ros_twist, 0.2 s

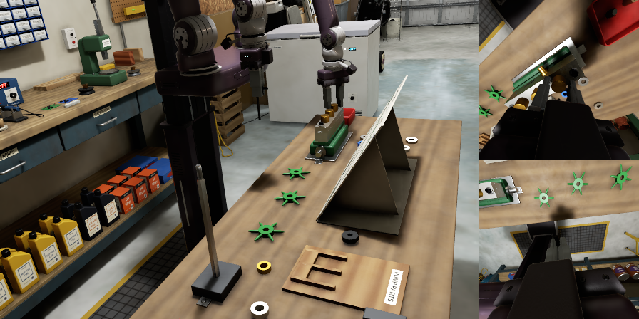R 279 -250 1078, 0 0 -100, 8 -100 0, 5. L 393 97 936, 0 0 -100, 70 71 -1, 36. Base. Camera 777 -1277 1385, -45 80 -40, 89 45 -11

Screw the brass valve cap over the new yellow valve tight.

right_twist: {linear: {x: 0.000, y: 0.000, z: 0.000}, angular: {x: 0.00, y: 0.00, z: 0.00}}
right_gripper: {position: 0.000}
left_twist: {linear: {x: 0.000, y: -0.002, z: 0.001}, angular: {x: 0.02, y: 0.00, z: 0.68}}
left_gripper: {position: 0.036}
cmd_vel: {linear: {x: 0.000, y: 0.000}, angular: {z: 0.00}}
